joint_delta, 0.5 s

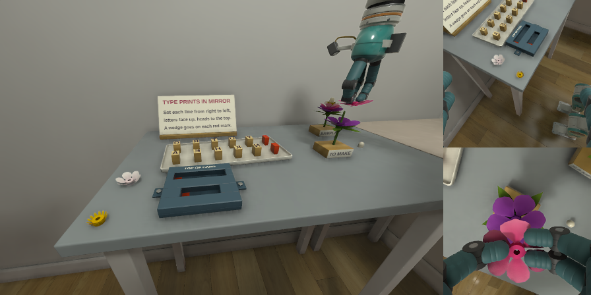R joints 59 82 -32 93 -92 99 -88, 476 -435 136, 0 0 -100, 37 -93 0, 13, tips 0 -16 130, 12 14 131, -12 14 131. L joints 21 69 25 131 -70 81 -114, 362 234 241, 28 -68 -67, -95 -32 -7, 126, tips 0 75 145, 12 -74 147, -12 -74 147. Torso joints 453. Base. Head -17 26. Camera 194 -27 208, 86 -26 -44, -29 -96 0

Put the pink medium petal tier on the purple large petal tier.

R510473485477478495496487t500504498i500496498m500498499 B500500500
